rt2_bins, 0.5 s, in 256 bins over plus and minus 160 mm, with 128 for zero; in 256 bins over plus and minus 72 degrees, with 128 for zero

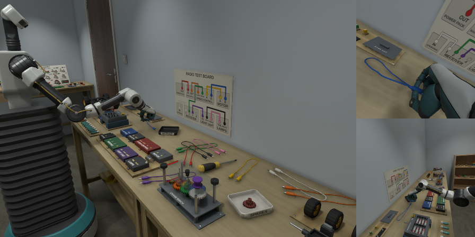R 613 -339 55, 4 23 -97, 100 -1 4, 0, tips 17 35 106, 19 56 108, 6 45 62, -10 43 56, -22 42 51. Base. Camera -61 -1627 533, 55 78 -31, 81 -58 -3

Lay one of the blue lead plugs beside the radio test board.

0 128 127 236 138 112 125 255 128 133 124 129 124 124 128 128 128 128 128 128 128 128 128 128 128 128
